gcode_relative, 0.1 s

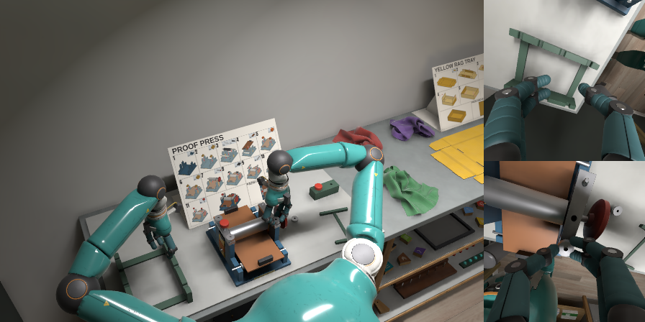R 383 -171 162, 2 -1 -100, 20 -98 1, 14, tips 0 -16 144, 12 16 146, -12 15 146. L 454 184 181, -1 -1 -100, -98 -20 1, 42, tips 0 30 146, 12 -29 146, -12 -29 146. Base. Camera -372 443 1177, 65 -42 -63, -54 -84 0

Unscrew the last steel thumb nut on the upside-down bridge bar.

T1 G91 G1 X0.0 Y0.0 Z0.0 A-0.3 B0.1 C12.8 S0.0
T1 M100 (thumb) 0.0 -1.4 1.0
T1 M100 (index) 0.0 1.0 0.5
